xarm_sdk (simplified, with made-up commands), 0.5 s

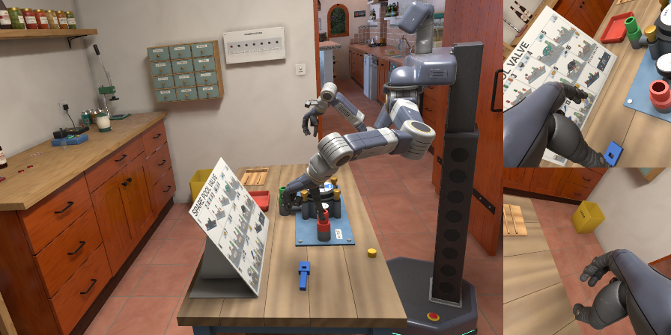R 516 -70 170, 0 0 -100, 86 -51 0, 35, tips 15 22 124, 24 72 126, 6 72 125, -9 40 66, -22 39 60. L 287 705 163, 1 0 -100, -96 29 -1, 96, tips 15 12 123, 23 -106 124, 6 -106 126, -10 -40 66, -21 -39 59. Base. Camera -44 1603 659, 45 -83 -34, -89 -44 -10
right.set_servo_cartesian([515.5, -70.1, 170.0, -180.0, -0.1, 59.1])
right.set_gripper_position(311)
right.move_thumb(14.7, 21.7, 124.1)
right.move_index(24.0, 71.8, 125.7)
right.move_middle(5.7, 71.9, 125.0)
right.move_ring(-9.5, 39.9, 66.0)
right.move_little(-21.6, 38.7, 59.7)
left.set_servo_cartesian([287.3, 705.3, 163.4, -179.5, -0.1, -106.6])
left.set_gripper_position(850)
left.move_thumb(14.9, 12.3, 123.0)
left.move_index(23.5, -105.9, 124.2)
left.move_middle(6.1, -106.2, 125.5)
left.move_ring(-10.0, -40.3, 66.0)
left.move_little(-21.1, -39.3, 59.4)
base.move(0.0, 0.0, 0.0)

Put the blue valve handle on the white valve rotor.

right.set_servo_cartesian([515.5, -69.9, 169.7, -180.0, 0.0, 59.1])
right.set_gripper_position(306)
right.move_thumb(14.8, 21.7, 124.1)
right.move_index(23.9, 71.7, 125.7)
right.move_middle(5.8, 72.0, 124.9)
right.move_little(-21.4, 38.7, 59.9)
left.set_servo_cartesian([279.5, 759.1, 58.2, -179.5, 0.1, -76.1])
left.move_thumb(14.5, 12.8, 122.6)
left.move_index(23.4, -106.1, 124.5)
left.move_middle(6.0, -106.4, 125.5)
left.move_ring(-10.0, -40.3, 65.6)
left.move_little(-20.8, -39.2, 59.4)
